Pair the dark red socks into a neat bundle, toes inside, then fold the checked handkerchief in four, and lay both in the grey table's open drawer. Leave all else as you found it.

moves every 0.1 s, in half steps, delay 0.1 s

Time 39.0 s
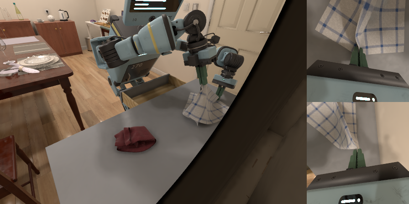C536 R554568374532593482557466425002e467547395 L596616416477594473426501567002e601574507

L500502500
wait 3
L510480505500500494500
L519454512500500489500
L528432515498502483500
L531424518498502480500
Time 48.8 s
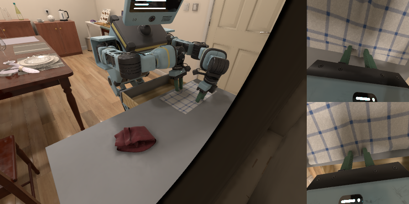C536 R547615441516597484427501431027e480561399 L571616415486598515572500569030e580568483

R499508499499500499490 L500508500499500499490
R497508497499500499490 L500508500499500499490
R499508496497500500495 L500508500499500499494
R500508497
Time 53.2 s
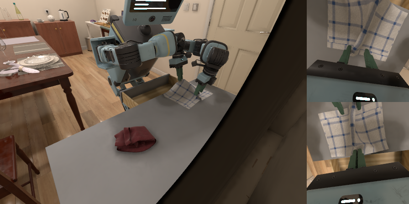C536 R546597441519596480428500431003e479551400 L567607419484597516572500569044e583565486

L491524505
L497518503
hold
hold
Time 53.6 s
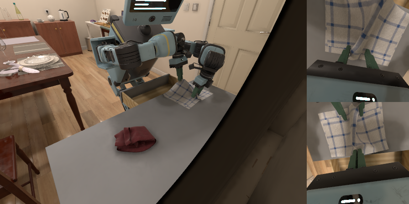C536 R546597441519596480428500431003e479551400 L566611419484597516572500569044e584567486

L500500500500500500460
L500500500500500500460
L500500500500500500466
hold
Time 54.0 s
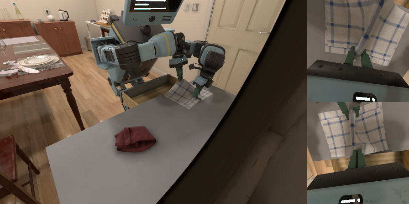C536 R546597441519596480428500431003e479551400 L566611419484597516572500569009e584567487

hold
hold
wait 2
L501486499
L501472499
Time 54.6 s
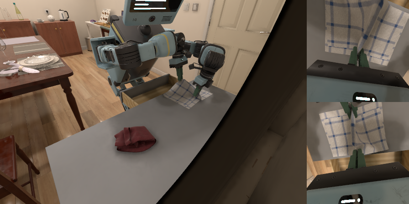C536 R546597441519596480428500431003e479551400 L566609419484597516572501569007e584566486

L504460499e496470498
L506458497
L506460497
L504468499
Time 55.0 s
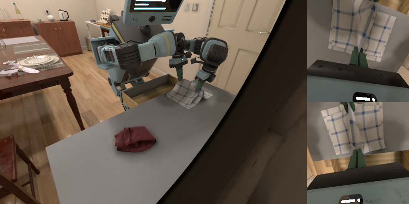C536 R546597441519596480428500431003e479551400 L567601419484597516572501569003e582561486

L503482500
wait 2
R500500500
R500496500 L500496500
R497476497500492500500 L503474503500492500500e501474504
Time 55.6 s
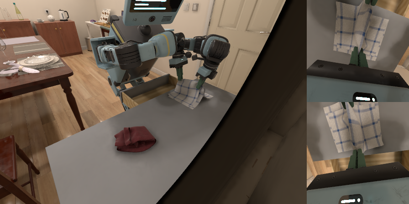C536 R546597441520596480428500431003e479551400 L567598419484597516572500569003e582559486

R495450494500484500500 L505448506500484500500e501458507
R492424491500476500500e489486497 L510422510500476500500e500444514
R490412490500470500500e475460496 L509412513500470500500e499440520
R488430490501466501500 L508426520500466500500e512454527
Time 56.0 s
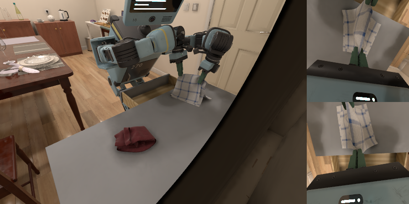C536 R545582439523596484441500419003e475545399 L569583421482598513559501580003e582548489

R486452491501464501500 L505452526501464501500e522474529
R489470491500464500500 L506470527501464501500e529484533
R489480494499464501500 L503482530500464500500e534490539
R487484495499464501500 L502484531500464500500e533492538
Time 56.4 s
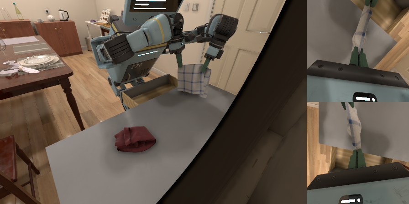C536 R542574437526596490465500406003e470544397 L570576427479597508535500594003e589544496

R489486497500464500500 L500484533501464501500e530492541
R489490500501464501500 L496488537501464501500
R489494505501464501500 L493494542500464500500
R488496511500464500500 L491496546500464500500
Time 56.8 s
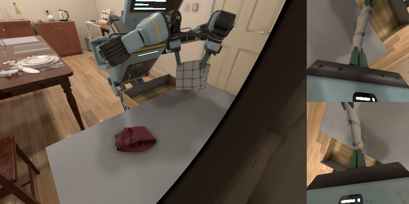C536 R539572437528596498492500400003e467546395 L569573435478598502508500600003e596542506

R487498512500464500500 L487496551501462501500
R487500512500464500500 L484498550501464501500
R488500514501464501500 L486498552500464500500e525492559
R488500517501464501500 L483500555500464500500e522494556
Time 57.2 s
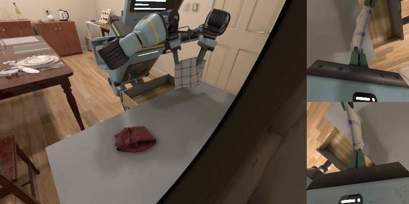C536 R537572440528596505516500401003e466549394 L566573444478597496484500599003e602541518

R489504521500464500500 L480502557501464501500e521500554
R489506524500464500500 L478506559501464501500
R491508522499464501500 L477508557501464501500
R494522520499464501500 L477520552500464500500
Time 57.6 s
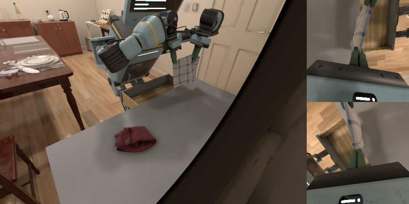C536 R534572444526596512542500409003e467552393 L562574457480597490458500591003e606541530

R498534513501466501500 L480534543500464500500
R503538503501472501500 L486538529501470501500
R504534496500478500500 L492534515501480501500
R503522497500488500500 L496522507500490500500
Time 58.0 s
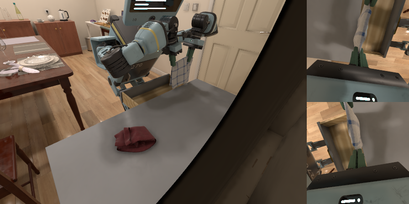C536 R534579446521596518563501422003e468558393 L558580465483597486437500578003e608543537

L500508503500496500500
hold
hold
hold
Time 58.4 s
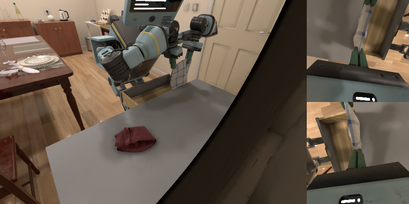C536 R535581446521596518565500424003e468559393 L558582466483597485435500576003e608544537

hold
hold
hold
R499520496497500506500 L500518500
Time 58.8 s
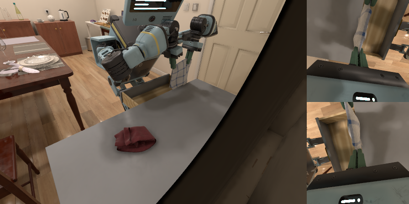C536 R535581446521596518565500424003e468559393 L558582466483597485435500576003e608544537

R496540493493498512500e504504502 L501538499501500501500e503512500
R495552491490498515500 L503550497504500502500e503516494
R493552490490500515500 L503550497504500502500e504522493
R493552490490500515500 L503550497e504520496
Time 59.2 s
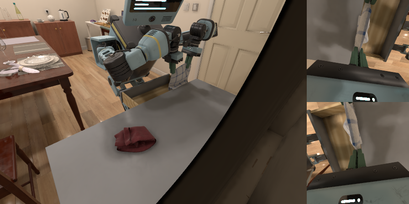C536 R534593444510599512565503424003e470561393 L558594465482598488435497576003e609547536

R495544491491500514500 L504544499503500500500e504520496
R496526496494500511500 L504524502e502512496
hold
R497502497
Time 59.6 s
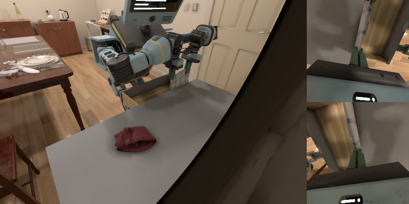C536 R533597444504599509565504424003e472562394 L558598465482598489435497576003e610550536

hold
hold
hold
hold
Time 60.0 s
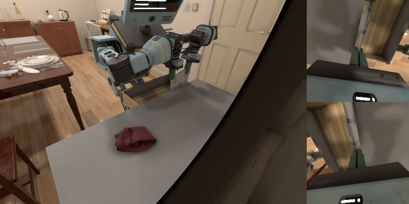C536 R533597443505599509565504424003e472562394 L558598465482598489435497576003e610550536

hold
hold
hold
hold
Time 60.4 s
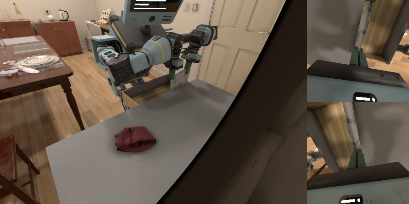C536 R533597443505599509565504424003e472562394 L558598465482598489435497576003e610550536

hold
hold
R499496499495500494500 L503510500497498491500
R494496503493500490500 L498522504496498487500
R475518523501500499500 L481534526504500496500
